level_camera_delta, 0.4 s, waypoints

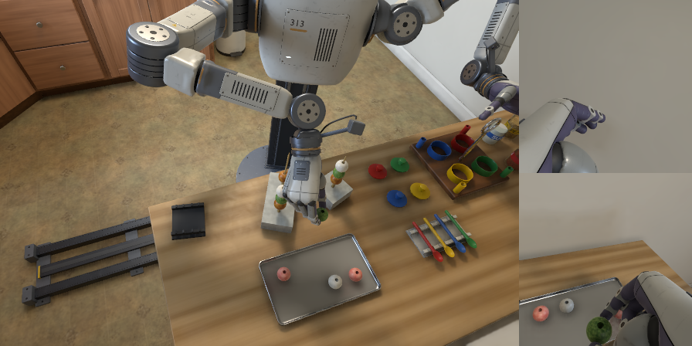R 163 604 334, 40 90 -17, -40 0 -92, 14, tips 15 26 124, 15 67 125, 6 44 67, -10 41 59, -22 40 54. L 585 460 500, -56 6 -83, -73 42 53, 96, tips 15 12 123, 21 -106 124, 4 -106 125, -13 -107 122, -28 -104 102. Base. Camera 755, 4 81 58, 100 -5 0

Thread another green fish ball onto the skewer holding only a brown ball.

R456448576501479502486t500505499i500494499m500500500r500500500l501500500 L500500500 B500500500
